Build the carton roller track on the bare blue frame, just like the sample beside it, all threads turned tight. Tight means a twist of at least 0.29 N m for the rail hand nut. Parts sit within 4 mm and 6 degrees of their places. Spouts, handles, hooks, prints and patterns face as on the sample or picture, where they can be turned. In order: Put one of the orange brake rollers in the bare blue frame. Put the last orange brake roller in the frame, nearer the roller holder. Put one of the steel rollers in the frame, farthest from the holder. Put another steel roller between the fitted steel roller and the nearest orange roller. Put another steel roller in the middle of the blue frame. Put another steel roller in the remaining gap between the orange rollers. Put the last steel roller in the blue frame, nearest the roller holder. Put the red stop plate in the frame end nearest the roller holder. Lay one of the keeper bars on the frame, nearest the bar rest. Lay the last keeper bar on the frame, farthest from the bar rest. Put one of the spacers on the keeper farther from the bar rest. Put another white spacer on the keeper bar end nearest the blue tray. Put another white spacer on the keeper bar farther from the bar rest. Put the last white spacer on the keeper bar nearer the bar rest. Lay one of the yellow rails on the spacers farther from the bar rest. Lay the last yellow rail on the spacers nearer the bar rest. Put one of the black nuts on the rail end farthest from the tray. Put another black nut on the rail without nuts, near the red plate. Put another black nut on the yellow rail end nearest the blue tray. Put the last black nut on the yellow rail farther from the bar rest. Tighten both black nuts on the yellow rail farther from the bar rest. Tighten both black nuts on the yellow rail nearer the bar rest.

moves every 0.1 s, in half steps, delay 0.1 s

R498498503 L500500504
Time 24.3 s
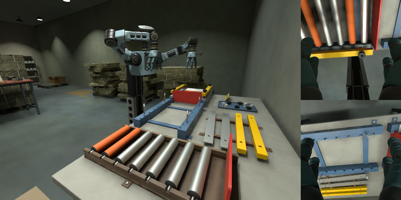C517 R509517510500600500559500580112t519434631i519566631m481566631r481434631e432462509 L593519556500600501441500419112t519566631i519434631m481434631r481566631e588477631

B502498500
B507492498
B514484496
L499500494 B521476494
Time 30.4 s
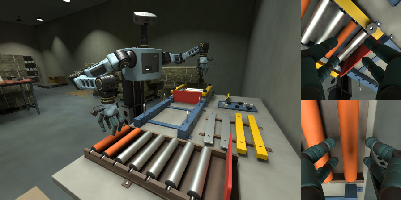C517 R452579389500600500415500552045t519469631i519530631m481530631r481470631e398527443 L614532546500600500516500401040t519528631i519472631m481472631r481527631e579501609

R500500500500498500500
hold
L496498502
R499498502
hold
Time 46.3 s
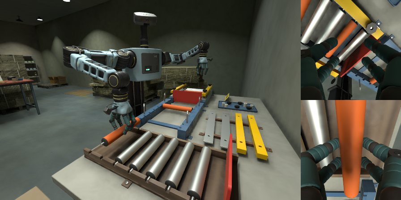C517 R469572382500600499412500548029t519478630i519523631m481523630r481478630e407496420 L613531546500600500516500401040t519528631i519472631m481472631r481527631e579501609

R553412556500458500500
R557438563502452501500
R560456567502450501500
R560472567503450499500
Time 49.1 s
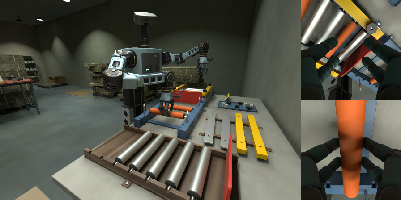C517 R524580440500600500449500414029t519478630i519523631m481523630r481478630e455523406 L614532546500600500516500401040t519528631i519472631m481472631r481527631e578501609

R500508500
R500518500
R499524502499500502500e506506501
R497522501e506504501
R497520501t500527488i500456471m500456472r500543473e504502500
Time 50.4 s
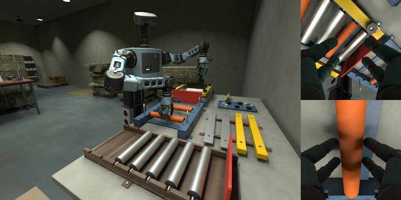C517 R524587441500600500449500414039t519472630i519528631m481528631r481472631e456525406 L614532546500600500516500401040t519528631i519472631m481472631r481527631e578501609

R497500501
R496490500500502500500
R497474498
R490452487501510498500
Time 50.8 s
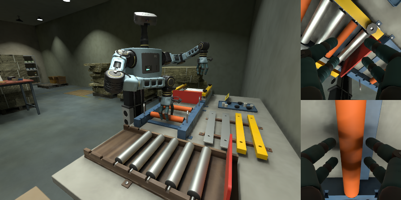C517 R524586441499600500449500414045t519469631i519531631m481531631r481469630e456525406 L614532546500600500516500401040t519528631i519472631m481472631r481527631e578501609

R480430471500520500500
R468422452500532500500
R459430440500540500500
R454446430500544500500
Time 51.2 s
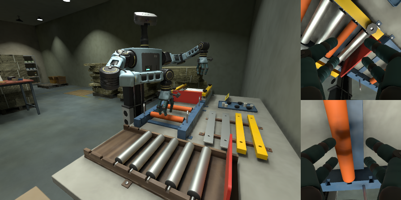C517 R520574434500600500436500423045t519469631i519531631m481531631r481469630e449519404 L614532546500600500516500401040t519528631i519472631m481472631r481527631e578501609

R452460426500548500500
R452472426500548500500
R452480426499550502500
R452486426499550502500
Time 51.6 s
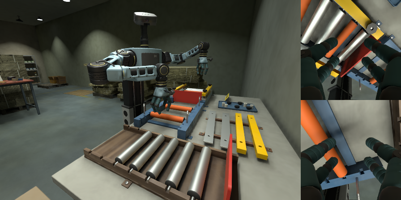C517 R514569423501600500420501440045t519469631i519531631m481531631r481469630e440514404 L614532546500600500516500401040t519528631i519472631m481472631r481527631e578501609

R452490426499550502500
R453494427500548500500
R453496427500548500500
R452498426500548500500
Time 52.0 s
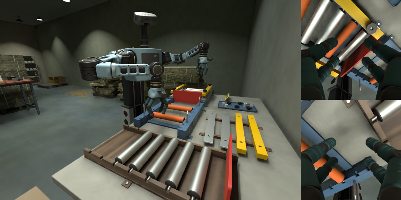C517 R505567409500600501405500469045t519469631i519531631m481531631r481469630e429509407 L614532546500600500516500401040t519528631i519472631m481472631r481527631e578501609

R452498426500548500500
R451500427499548502500
R452502428499550502500
R453506427497550501500
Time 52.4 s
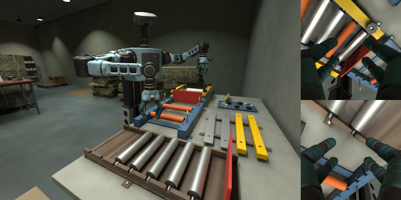C517 R498567397500600501400500497045t519469631i519531631m481531631r481469630e422506410 L614531546500600500516500401040t519528631i519472631m481472631r481527631e578501609

R453508427497548501500
R453510427498548499500
R452514428500548500500
R452522428500548500500
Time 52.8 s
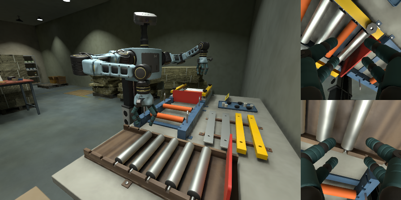C517 R490569384500600501403500525045t519469631i519531631m481531631r481469630e419504411 L614531546500600500516500401040t519528631i519472631m481472631r481527631e578501609

R454532430497548501500
R461542438497542501500
R469550455497530501500
R481542474499518502500
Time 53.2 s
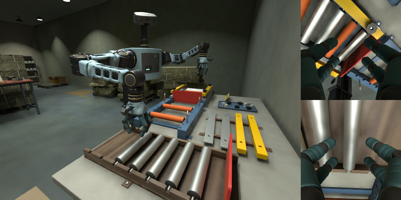C517 R484574374500600500411500546045t519469631i519531631m481531631r481469630e419505411 L613531546500600500516500401040t519528631i519472631m481472631r481527631e578501609

R490526489
hold
R497502501498502499500
hold
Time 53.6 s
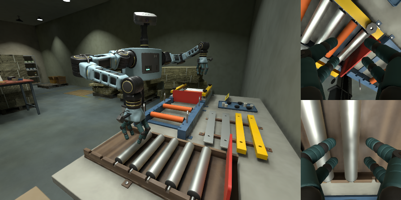C517 R483579372500600500414499551045t519469631i519531631m481531631r481469630e420506411 L613531546500600500516500401040t519528631i519472631m481472631r481527631e578501609

hold
R499514502
R499528502
R499542502
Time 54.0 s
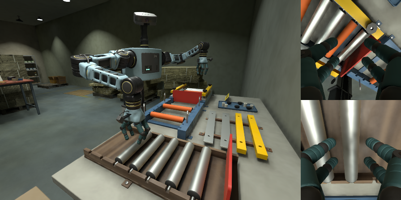C517 R482581372500600500414500552045t519469631i519531631m481531631r481469630e420507411 L613531546500600500516500401040t519528631i519472631m481472631r481527631e578501609

R497544501
R499540502
R499532502t500506500i500495500m500495500r500505500
R499522502t500503500i500496500m500496500r500504500
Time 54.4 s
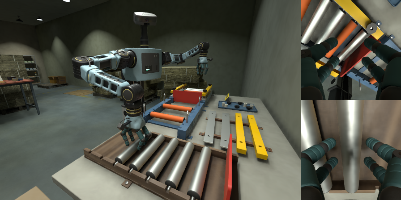C517 R482587371500600500414500552045t519469631i519531631m481531631r481469630e421508411 L613531546500600500516500401040t519528631i519472631m481472631r481527631e578501609

R499512502t500513497i500480495m500480495r500520496
Rt500505500i500495500m500496500r500504500
Rt500499501i500502501m500502501r500499501
Rt500511497i500483495m500483495r500517495
Rt500523490i500465483m500465483r500535484
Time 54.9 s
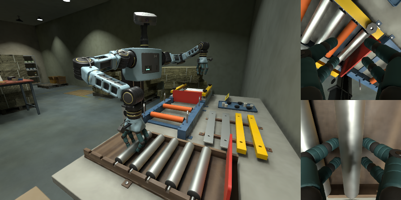C517 R482589372500600500414500552034t519475631i519525631m481525631r481475631e421509410 L613531546500600500516500401040t519528631i519472631m481472631r481527631e578501609

Rt500531485i500455473m500455473r500544474
hold
R499490502t500528486
R498474503
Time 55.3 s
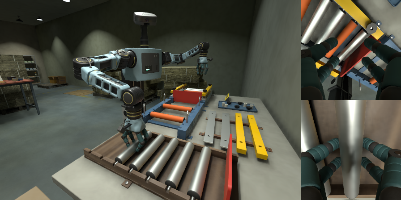C517 R482590372500600500414500552029t519478630i519523630m481523630r481478630e421509410 L613531546500600500516500401040t519528631i519472631m481472631r481527631e578501609

R502448508500496500500
R509418520500494500500
R520398536500488500500
R534392556500482500500
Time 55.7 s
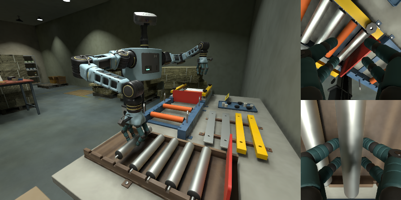C517 R483581373500600500413500550029t519478630i519523630m481523630r481478630e420507411 L613531545500600500516500401040t519528631i519472631m481472631r481527631e578501609

R544400577500476500500
R555416595500470500500
R562434606500466500500
R566450614500462500500e529506483
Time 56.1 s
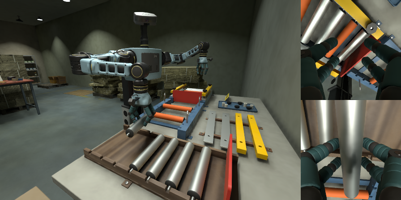C517 R491565386500600499407500537029t519478630i519523630m481523630r481478630e419504412 L613531546500600500516500401040t519528631i519472631m481472631r481527631e578501609

R569464617502462501500e542510477
R569476620502460501500
R571484621503460499500
R571490621501460498500
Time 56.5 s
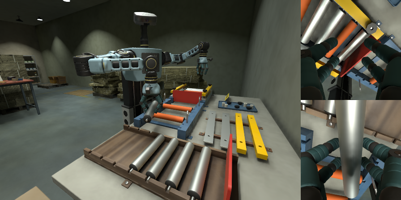C517 R502560405500600499401500516029t519478630i519523630m481523630r481478630e425506408 L613531546500600500516500401040t519528631i519472631m481472631r481527631e578501609

R571494621501460498500
R570496623501460498500
R570498623501460498500
R570498623503460499500
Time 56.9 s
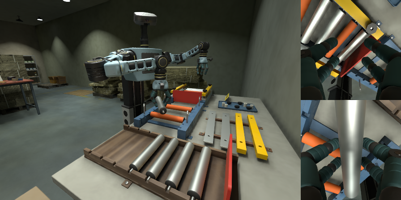C517 R514559425500600499400500493029t519478630i519523630m481523630r481478630e439511404 L614531546500600500516500401040t519528631i519472631m481472631r481527631e578501609

R571496621502460501500
R571496621500460500500e635522510
R569496620501460498500e635516522
R568498622501460498500e634504531
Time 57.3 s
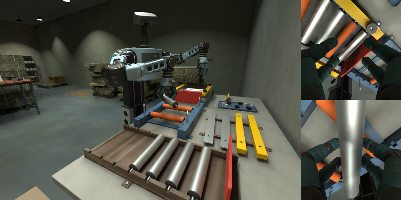C517 R528559447500600499405499467029t519478630i519523630m481523630r481478630e466517405 L614532546500600500516500401040t519528631i519472631m481472631r481527631e578501609

R568498622501462498500e633490539
R569496620501462498500e629482549
R569496620501460498500e623484559
R569496617501460498500
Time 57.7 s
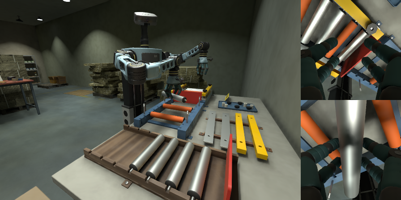C517 R540559468499600499415499447029t519478630i519523630m481523630r481478630e488515413 L614532546500600500516500401040t519528631i519472631m481472631r481527631e578501609

R568498619501460498500
R568496619501462498500
R569498620501462498500
R569498620501460498500
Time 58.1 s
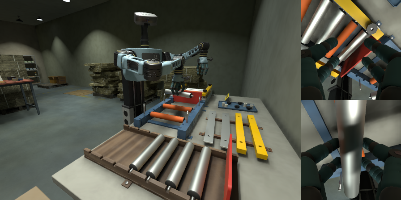C517 R550560485499600499427499431029t519478630i519523630m481523630r481478630e502514423 L614532546500600500516500401040t519528631i519472631m481472631r481527631e578501609

R567508616504462498500
R564524610504464498500
R550554587502472497500
R530586551502482497500
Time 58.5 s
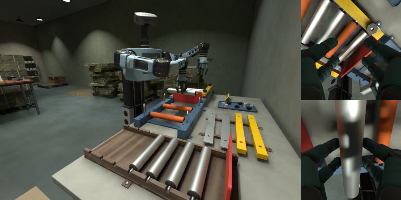C517 R562562504499600500444499417029t519478630i519523630m481523630r481478630e515513441 L614532546500600500516500401040t519528631i519472631m481472631r481527631e579501609

R511598521t500528488i500457473r500542474e497550531
R501588503e489552514
R498562496501500498500
R498536496
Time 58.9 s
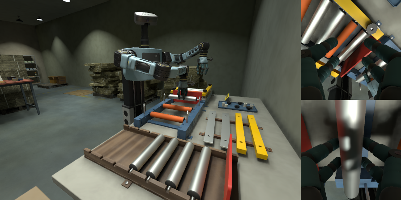C517 R565578509500600500449500414029t519478630i519523630m481523630r481478630e516520450 L614532546500600500516500401040t519528631i519472631m481472631r481527631e579501609

hold
hold
hold
R497496498
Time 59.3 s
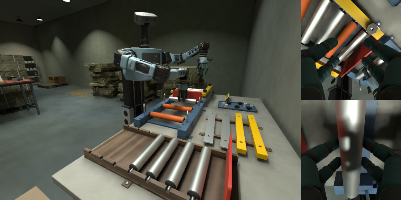C517 R565581509500600500449500414029t519478630i519523630m481523630r481478630e516521450 L614532546500600500516500401040t519528631i519472631m481472631r481527631e578501609

hold
hold
R497496498
R495496497
hold
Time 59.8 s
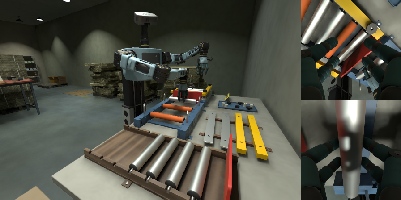C517 R565580509500600500449500414029t519478630i519523630m481523630r481478630e516521449 L614532546500600500516500401040t519528631i519472631m481472631r481527631e578501609

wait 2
R497496501
hold
R497498501
R497506501
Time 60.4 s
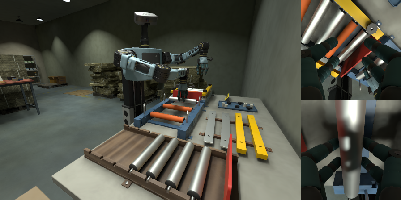C517 R565580508500600500449500414029t519478630i519523630m481523630r481478630e516521449 L614532546500600500516500401040t519528631i519472631m481472631r481527631e578501609

R496518502
R496522502
R497522501
R497520501
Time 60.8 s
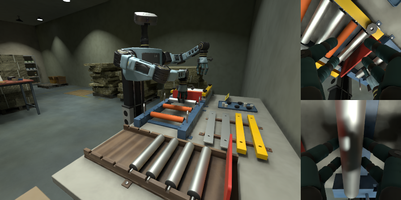C517 R565584509500600500449500414029t519478630i519523630m481523630r481478630e515523450 L614532546500600500516500401040t519528631i519472631m481472631r481527631e578501609

R496522500t500521492i500465482m500465482r500534482
R496516500t500507498i500487496m500487496r500513496
Rt500499500i500501500m500501500r500499500
Rt500497500i500503500m500503500r500497500
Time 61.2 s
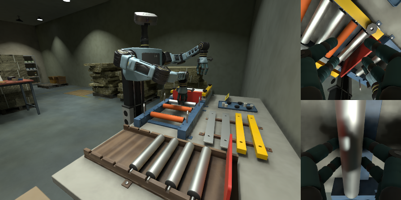C517 R565587509500600500449500414030t519477630i519523630m481523630r481477630e515524450 L614532546500600500516500401040t519528631i519472631m481472631r481527631e578501609

Rt500496500i500505500m500505500r500495500
R498500499t500494500i500506500m500506500r500493500
hold
Rt500497501
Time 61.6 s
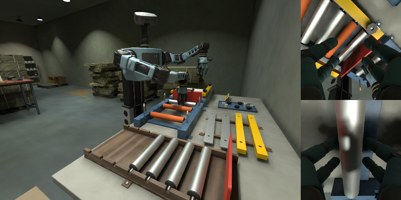C517 R565587509500600500449500414041t519471630i519529631m481529630r481471630e515524450 L614532546500600500516500401040t519528631i519472631m481472631r481527631e578501609

Rr500499501
Rt500499501m500501501
R496496500
R496482500
R495462497
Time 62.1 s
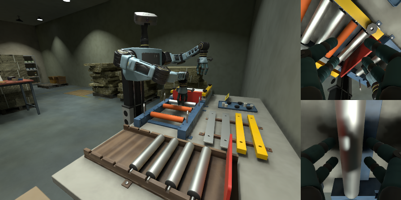C517 R565587509500600500449500414046t519469631i519531630m481531631r481469631e515524450 L614532546500600500516500401040t519528631i519472631m481472631r481527631e578501609

R488438481500506500500
R478422459500512500500
R462426428500522500500
R450442401500530500500
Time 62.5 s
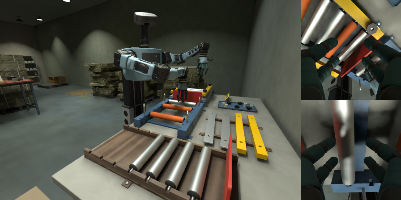C517 R562576503501600500444500417046t519469631i519531630m481531631r481469631e514519443 L614532546500600500516500401040t519528631i519472631m481472631r481527631e578501609

R443462383499536502500e440498400
R438476375501540503500
R438486372501540503500
R436494371499540502500
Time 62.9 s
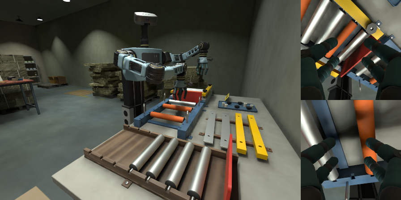C517 R553570483501600501427501431046t519469631i519531630m481531631r481469631e502519425 L614532546500600500516500401040t519528631i519472631m481472631r481527631e578501609

R436498371499540502500
R436500371499540502500
R436500371499540502500
R436500371499540502500
